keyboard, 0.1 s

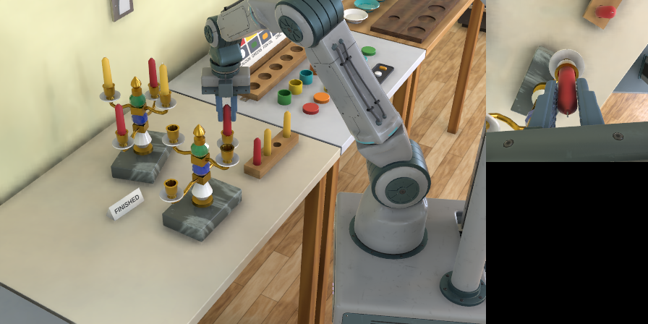R -43 932 1426, 1 100 0, 100 -1 1, 20. Base. Camera 1153, 0 60 80, 100 1 0

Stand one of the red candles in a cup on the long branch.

> z15
